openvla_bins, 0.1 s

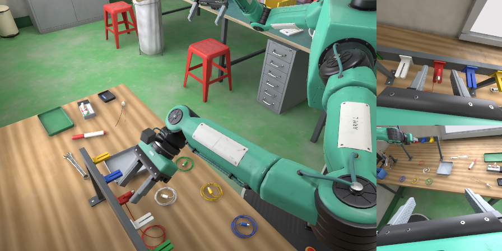R 60 -409 1050, -40 91 -13, -84 -30 46, 110. L -141 155 659, -64 77 4, -59 -52 62, 50. Camera 785, -1 -75 -66

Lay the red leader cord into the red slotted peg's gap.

128 128 128 128 128 128 255 136 118 127 128 128 128 116
